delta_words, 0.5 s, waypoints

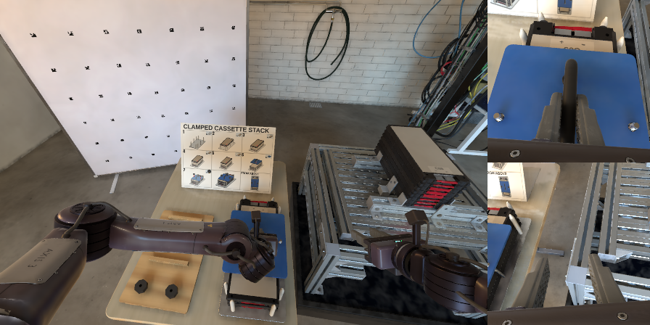R 315 504 279, -10 65 76, 99 0 13, 41. L 42 623 352, 7 68 73, 100 1 -10, 14. Base. Camera 721, 0 67 74, 100 0 0

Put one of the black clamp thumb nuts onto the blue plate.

R right 0 L away 1 tipaway 0 open 36 B500500500
